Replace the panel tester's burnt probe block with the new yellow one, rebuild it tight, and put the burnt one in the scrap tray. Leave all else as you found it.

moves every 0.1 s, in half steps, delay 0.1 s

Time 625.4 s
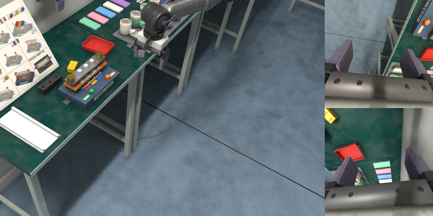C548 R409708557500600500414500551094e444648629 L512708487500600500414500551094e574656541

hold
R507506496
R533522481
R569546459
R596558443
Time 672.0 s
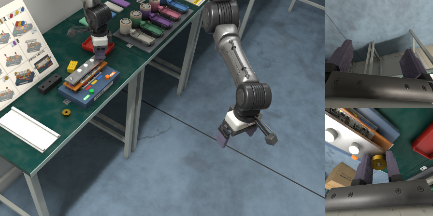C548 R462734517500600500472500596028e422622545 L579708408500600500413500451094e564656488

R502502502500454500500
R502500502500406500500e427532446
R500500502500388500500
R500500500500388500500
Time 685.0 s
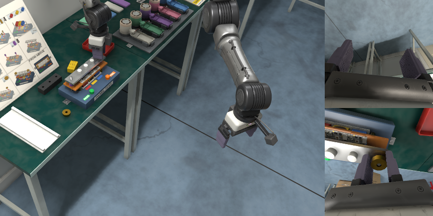C548 R462734517500600500503500600028e418623543 L579708408500600500413500451094e564656488

R500500502500384500500e427542419
R500500502500384500500
R500500502500382500500e449542413
R500500502500382500500
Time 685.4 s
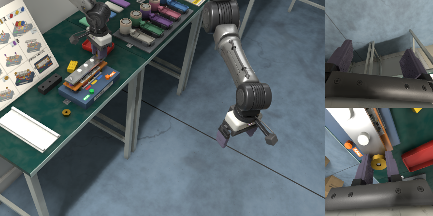C548 R462734517500600500432500573027e403632526 L579708408500600500413500451094e564656488

R502500502500384500500
R502500502500384500500e482538414
R502500502500384500500
R502500502500382500500
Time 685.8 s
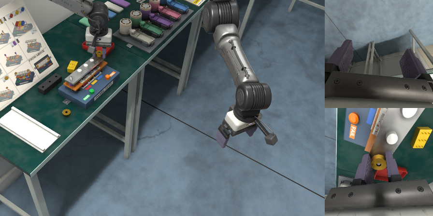C548 R462733517500600500402500483027e396641508 L579708408500600500413500451094e564656488

R502500502500384500500e503534420
R502500502500384500500
R503500503500384500500
R503498503500382500500
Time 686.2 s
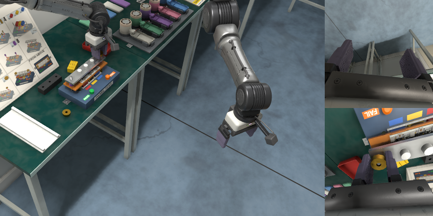C548 R462733517500600500450500413027e396648490 L579708408500600500413500451094e564656488

R503498503500382500500e526526429
R503498503500382500500
R503498503500384500500
R503498503500384500500e540522438
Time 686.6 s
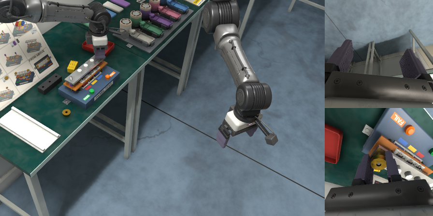C548 R462733517500600500536500407027e401653475 L579708408500600500413500451094e564656488

R503498503500382500500
R503498503500382500500
R501498504500382500500
R501498506500384500500e560516446
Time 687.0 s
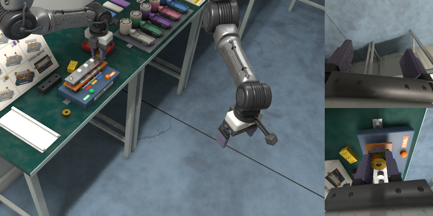C548 R462733517500600500595500469027e410658462 L579708408500600500413500451094e564656488

R501498506500384500500
R501498504500392500510
R501500504500432500509
R501500504500476500500
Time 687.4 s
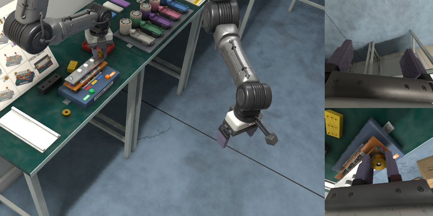C548 R462733517500600500588500547027e423660451 L579708408500600500413500451094e564656488

hold
hold
hold
R502500500500508500500
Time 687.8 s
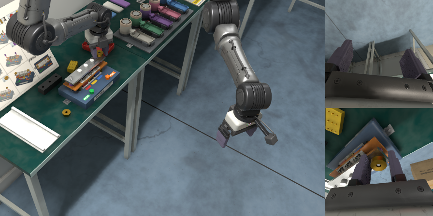C548 R462733518500600500586500551036e425661450 L579708408500600500413500451094e564656488

R502500500500548500500
R500500500500594500500
R498498500500614500500e438488546
R500500500500618500500
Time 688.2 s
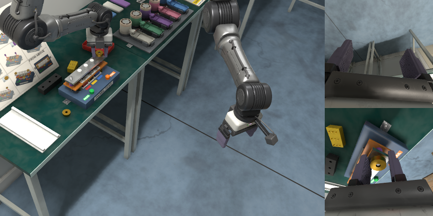C548 R462733518499600500600501507036e418660455 L579708408500600500413500451094e564656488

R502500500500618498500
R498500500500616500500
R498500500500618500500e457482556
R502500500500618500500
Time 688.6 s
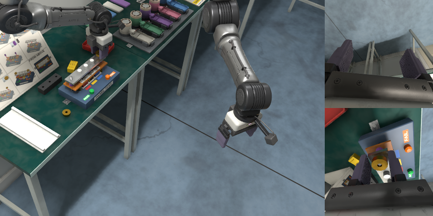C548 R462733518500600501569501427036e407656467 L579708408500600500413500451094e564656488

R502500500500616500500
R500498500500618500500
R500500500498618500500e475476565
R500500500498616500500
